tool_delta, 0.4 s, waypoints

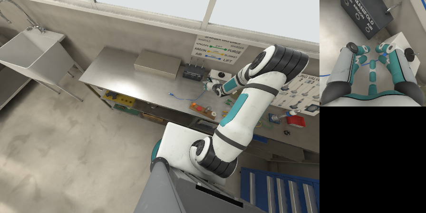R 429 789 577, -2 66 75, 96 22 -17, 31, tips 0 -24 147, 23 -8 146, 14 19 147, -14 18 146, -23 -8 146. Base. Camera 909, 0 92 40, 100 0 0

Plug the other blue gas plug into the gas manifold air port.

R433381468536485466499t500500500i499500500m500500500r500500500l500500500 B500500500
